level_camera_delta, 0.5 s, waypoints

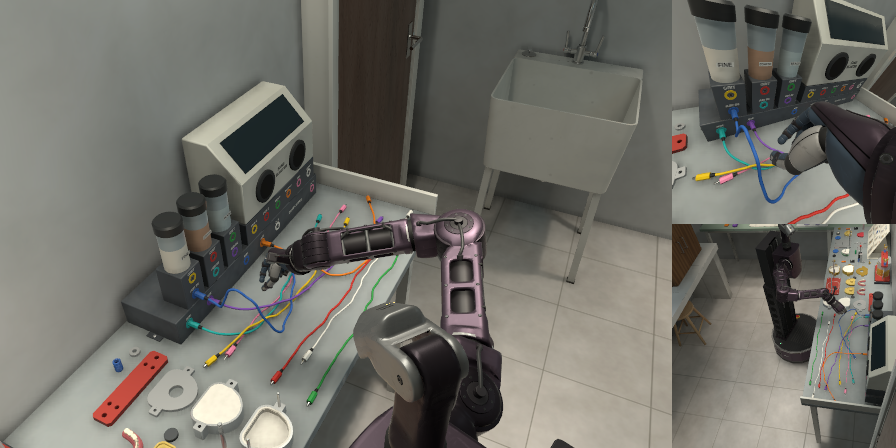R -150 840 862, -47 87 -14, -29 0 96, 4, tips 13 27 103, 14 52 104, 5 36 62, -8 34 55, -18 33 50. Base. Camera 1012, 0 62 79, 100 0 0

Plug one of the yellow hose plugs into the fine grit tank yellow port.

R469489448497469507506t499496501i499503501m500501501r500500500l500500501 B500500500
